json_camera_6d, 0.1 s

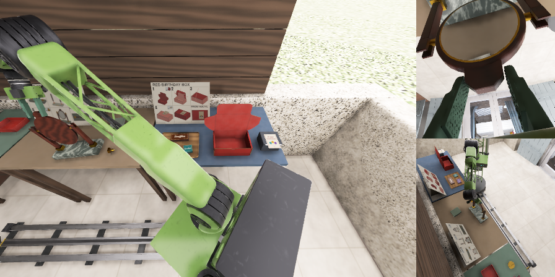R -848 -110 693, 7 93 37, 99 -11 10, 49. Base. Camera 758, 0 -65 -76
{"arm": {"position": [-0.848, -0.110, 0.693], "rotation": [-0.134, -0.361, 0.923, 0.989, -0.113, 0.099], "gripper": 0.049}, "base": [0.000, 0.000, 0.000]}

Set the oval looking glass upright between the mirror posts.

{"arm": {"position": [-0.848, -0.112, 0.695], "rotation": [-0.133, -0.362, 0.923, 0.989, -0.113, 0.098], "gripper": 0.065}, "base": [0.000, 0.000, 0.000]}
